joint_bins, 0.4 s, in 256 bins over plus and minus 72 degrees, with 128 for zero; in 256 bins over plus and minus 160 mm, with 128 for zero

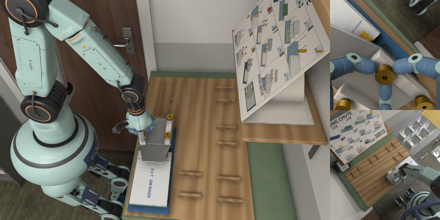R joints 0 4 140 0 29 -105, 285 0 97, 0 0 -100, -25 97 0, 27, tips 0 -22 132, 18 10 133, -18 11 133. Torso joints 271. Base. Camera 482 -574 932, -12 64 -76, 99 11 -6

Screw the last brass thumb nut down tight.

128 128 128 127 128 43 48 128 128 128 128 128 128 129 128 128 128 128 128 128
